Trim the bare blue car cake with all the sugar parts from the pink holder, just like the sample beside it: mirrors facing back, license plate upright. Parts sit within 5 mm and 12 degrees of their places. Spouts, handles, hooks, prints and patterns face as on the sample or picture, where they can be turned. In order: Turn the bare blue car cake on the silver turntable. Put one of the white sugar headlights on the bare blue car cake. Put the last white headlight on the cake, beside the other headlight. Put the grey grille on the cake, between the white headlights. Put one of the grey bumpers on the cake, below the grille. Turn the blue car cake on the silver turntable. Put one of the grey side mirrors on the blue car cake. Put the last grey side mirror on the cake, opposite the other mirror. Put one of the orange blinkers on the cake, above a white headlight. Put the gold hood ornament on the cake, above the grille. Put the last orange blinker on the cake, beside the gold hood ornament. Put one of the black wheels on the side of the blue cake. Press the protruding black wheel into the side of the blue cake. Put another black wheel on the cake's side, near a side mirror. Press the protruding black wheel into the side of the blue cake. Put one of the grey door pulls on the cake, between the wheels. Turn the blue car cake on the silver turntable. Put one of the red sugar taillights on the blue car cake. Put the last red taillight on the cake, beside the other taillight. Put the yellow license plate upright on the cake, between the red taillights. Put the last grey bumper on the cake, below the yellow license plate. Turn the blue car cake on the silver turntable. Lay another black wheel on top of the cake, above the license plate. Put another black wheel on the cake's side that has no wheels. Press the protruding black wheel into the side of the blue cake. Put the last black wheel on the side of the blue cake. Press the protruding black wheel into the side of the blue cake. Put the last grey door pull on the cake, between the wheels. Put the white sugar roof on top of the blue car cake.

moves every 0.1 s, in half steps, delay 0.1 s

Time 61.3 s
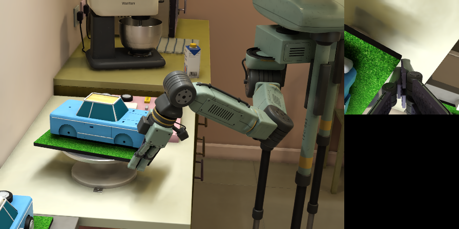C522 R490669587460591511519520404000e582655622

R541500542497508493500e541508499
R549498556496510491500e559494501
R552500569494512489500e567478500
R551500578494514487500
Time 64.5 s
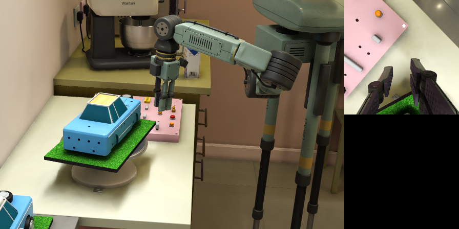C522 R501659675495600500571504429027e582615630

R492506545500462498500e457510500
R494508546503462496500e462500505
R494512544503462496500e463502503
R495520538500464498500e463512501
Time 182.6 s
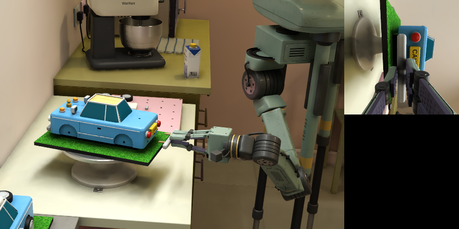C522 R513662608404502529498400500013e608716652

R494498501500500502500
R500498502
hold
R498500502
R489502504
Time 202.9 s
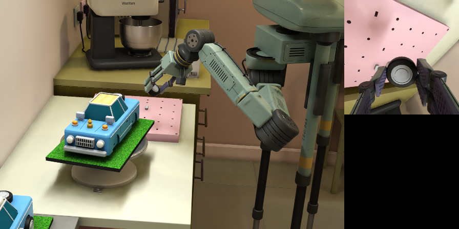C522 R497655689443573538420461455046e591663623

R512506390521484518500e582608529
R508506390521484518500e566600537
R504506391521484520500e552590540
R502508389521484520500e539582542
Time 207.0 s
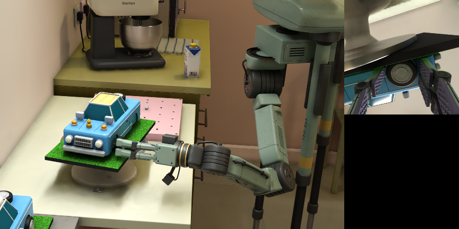C522 R481662597403500525476474406054e593706641

R511498482516508493496
R502498478522512490500
R496498479525514488500
R491498480525512488500e485458473
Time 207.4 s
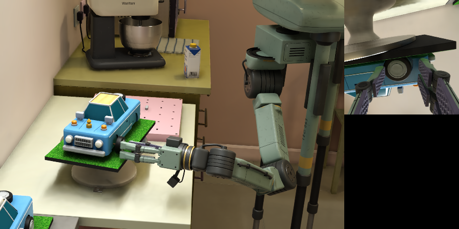C522 R483662593405501532468488406050e591700636

R493498484522510490500
R494498489518508493500
R496498491511506496500
hold
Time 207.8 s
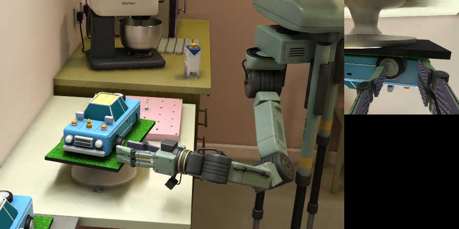C522 R482662590408502539461505408050e588694632

hold
hold
R494506501500502500500
R487510502500504500500
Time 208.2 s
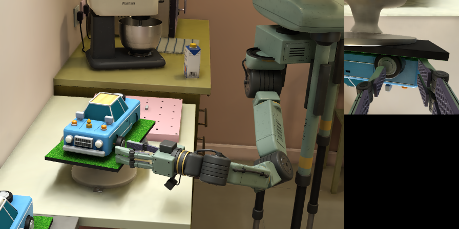C522 R481662589409502540460506409050e587693632

R489514502
R496516501500496498500
R495518503501488496500
R495518505501480496500
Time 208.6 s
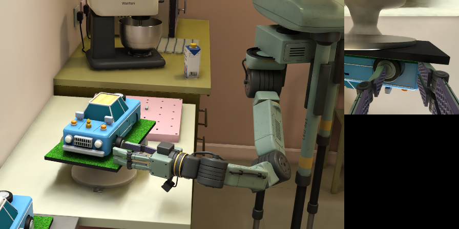C522 R480663590407501538462505408050e587695633

R493518505501474494500
R493516505503474494500e537532521
R493516505503474494500
R493516505503474492500
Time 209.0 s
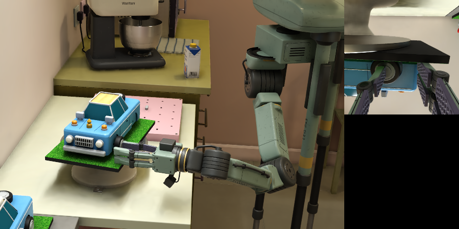C522 R479663591402501519481504402050e594703638

R493516505503476492500
R493516505503478494500
R491516504503480494500
R489516502503484494500
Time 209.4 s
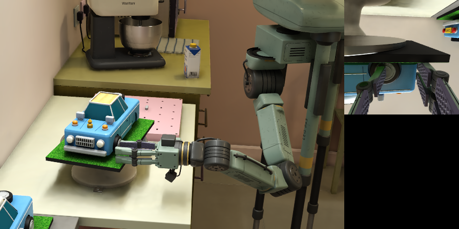C522 R479663592400502506495504400050e598707641

R490516500505490495500
hold
hold
R496506501503498496500
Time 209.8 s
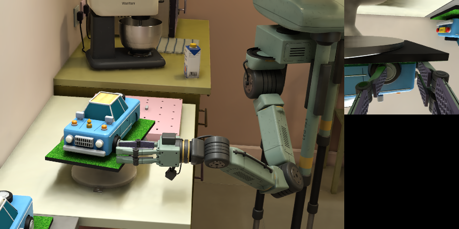C522 R479663592400502501499504400050e599708642

R504496501500500500500
R516490501500500498500
R534486502501498494514e529488497
R566488508498500487500e551486501
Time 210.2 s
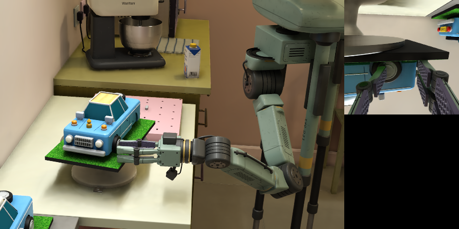C522 R481661593400503502498503400050e602707642

R587494522497502481500e564484506
R590492543496504477500e570484509
R583488566495506475500e569482511
R563488587495506475500e559478509
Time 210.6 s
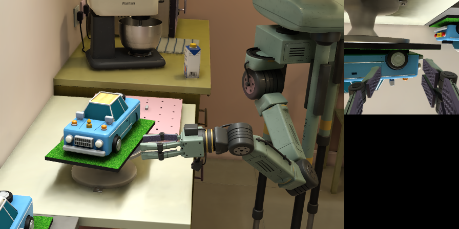C522 R501659602402519503497501400064e616704644

R542490601496506475500e550474505
R523492608496506475500e538466495
R508490613495506475500e525456484
R495492613495506475500e513444474
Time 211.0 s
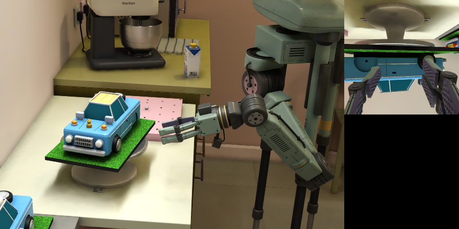C522 R507657625407537505494498400064e625697644

R486494611496506475500e501434464
R478496610496506475500e484424454
R473494611496506475500e471414448
R469496610496506475500e453404447
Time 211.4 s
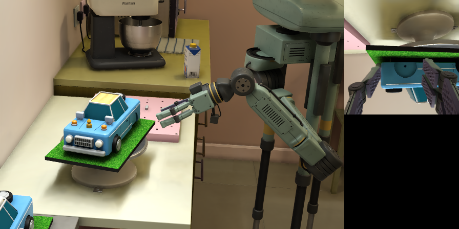C522 R504656646415553506491497400064e622680634

R464496607496506477500e434396449
R460498605496506477500e417390454
R459500602496506477500e401390463
R456500604496506475500e383390474
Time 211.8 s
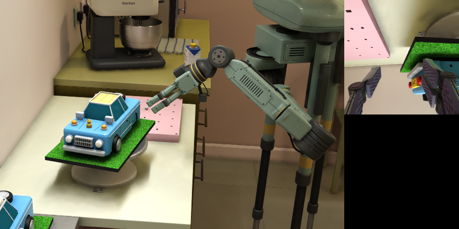C522 R495655669427568507487496401064e605656624

R455500601496506477500e376392491
R453500601496506477500e368396508
R454502597496504477500e367408524
R451504599496504477500e363418540
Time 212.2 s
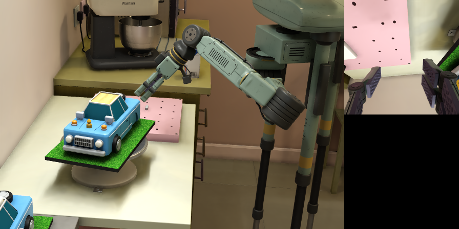C522 R485655691441580507482496402064e576632625

R449504598496504477500e369430551
R447506598496504477500e372438564
R448508594496506477500e371470570
R446510596496506477500e365496579
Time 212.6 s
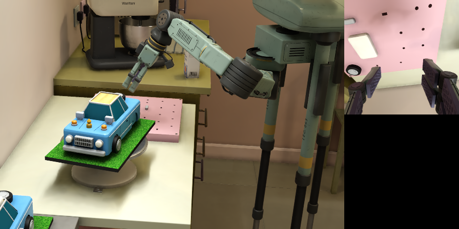C522 R473656713457590506479496402064e546620639

R446514594496504477500
R446518594496504477500
R444520593496504477500
R444528593496506477500e415504606
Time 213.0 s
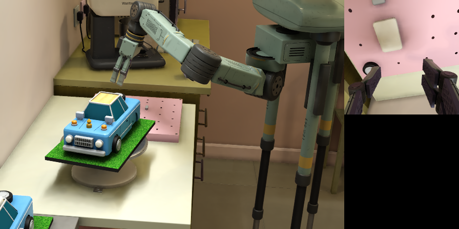C522 R461660733475597504475497403064e521619659

R445538589496506479500e425510608
R451556576496504479500
R460570564496504479500
R475576536497504485500
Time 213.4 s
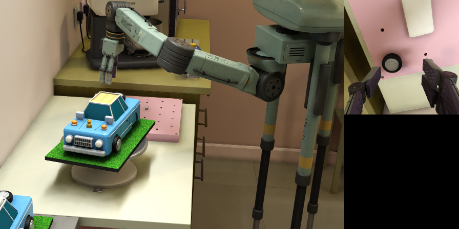C522 R449671753495600501471499404064e506625682

R489574516499502492500
R498554502501500496500e494524499
R498536498
R498518498
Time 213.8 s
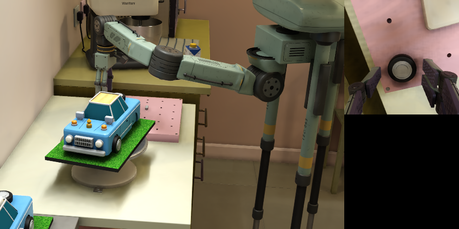C522 R447684755500600500470500405064e503631685

hold
hold
hold
R502500500500500500460
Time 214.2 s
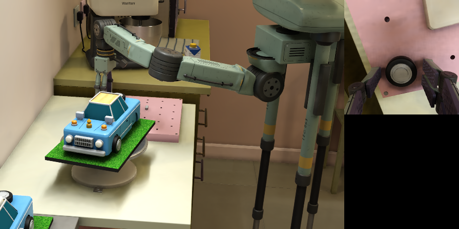C522 R447684755500600500470500405064e503631684

R502500500500500500460
R500500500500500500460
R500496500500500500460
R500484500500500500460
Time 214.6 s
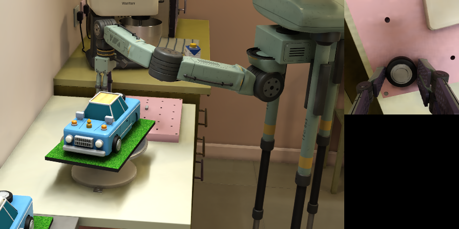C522 R448684755500600500470500404047e503631684

R500468498500502502490
R506452489501502506490
R511442474502500513490e525464462
R522438447504502521500e544460425
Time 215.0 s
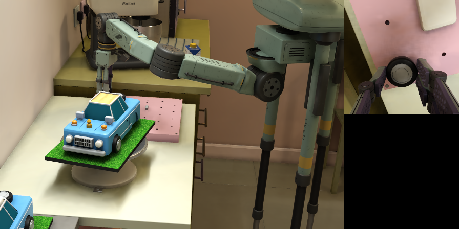C522 R449673751492600501470499405046e506626681

R534440425505504529500e564466396
R543446412506504532500e580472385
R545454411505504529500
R545458411505502529500
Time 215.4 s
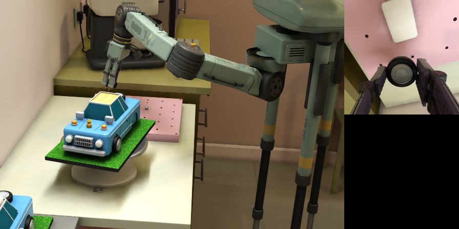C522 R459662732469595505467494406046e523620657

R545462409505502529500
R545464409505504529500e608518408
R548464405504504531500e620530412
R548468407504504531500e622546423
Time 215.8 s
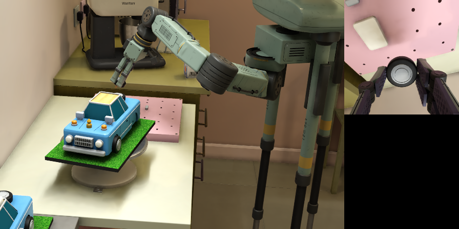C522 R468655715449586509467490406046e547625636

R548472407505504529500e627562430
R550474405507502530500e631578443
R550476405506502532500e634592458
R550478405504504531500
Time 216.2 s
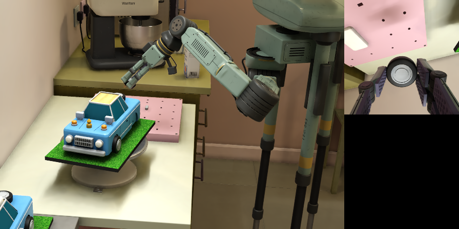C522 R479649694431571514468486406046e576641624

R550482404504504531500
R550486404504504531500e622628510
R551490402504502531500e613632529
R548496403506502532500e593636548
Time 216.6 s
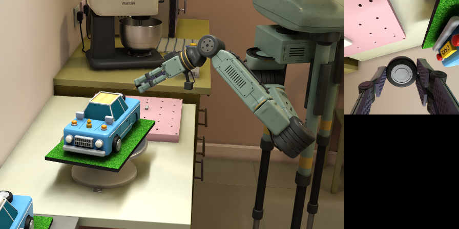C522 R491645673416552518469481407046e603669625

R549500401506504532500e578638561
R547508401504504531500e558632572
R543516400504502531500e534626580
R534530405504502531500e511618583
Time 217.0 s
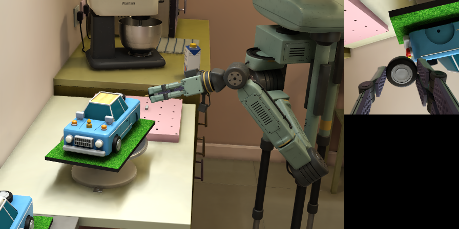C522 R501647652407529522472478407046e616699641

R523544409504504531500e491608582
R493558428505504529500e468596575
R466560453503502527500e454576565
R455546479502502521500
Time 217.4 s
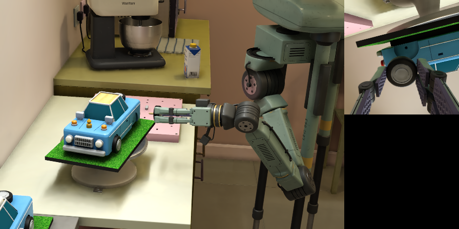C522 R500659635403503525475475407046e610720658

R462524499502502513500
R479506504
hold
R500500502
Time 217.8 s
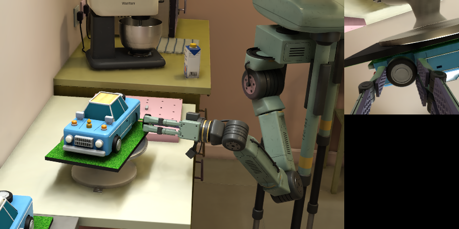C522 R496661635403500525475474407046e606724661

hold
hold
R493502503
R485504503
